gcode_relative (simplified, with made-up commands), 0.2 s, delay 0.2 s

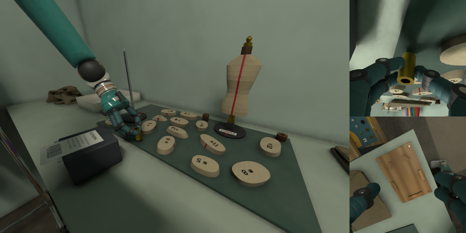R 363 -398 1091, 0 0 -100, -100 8 0, 72, tips 0 -46 146, 12 44 146, -12 44 146. L 275 426 850, 29 -52 -80, 86 50 -1, 11, tips 0 16 144, 12 -12 146, -12 -14 147. Base. Head 52 24. Camera 165 73 1055, 57 72 -40, 78 -62 0

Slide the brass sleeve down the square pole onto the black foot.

T1 G91 G1 X0.0 Y0.0 Z0.0 A0.0 B0.0 C0.0 S72.7
T2 G91 G1 X6.5 Y19.3 Z48.2 A1.0 B0.4 C4.0 S0.0
